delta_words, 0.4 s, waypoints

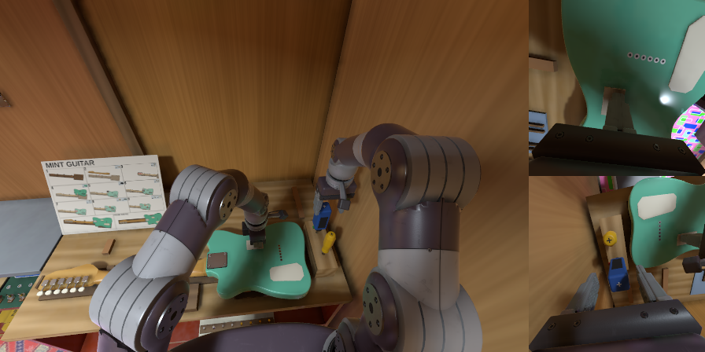R 197 556 429, 0 100 1, -99 0 -10, 66. L -24 717 402, 1 100 -1, 10 -1 -100, 0. Base. Camera 810, 0 70 72, 100 0 0

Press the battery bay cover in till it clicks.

R near 1 tipaway 0 L left 7 down 15 away 6 tipaway 0 B500500500
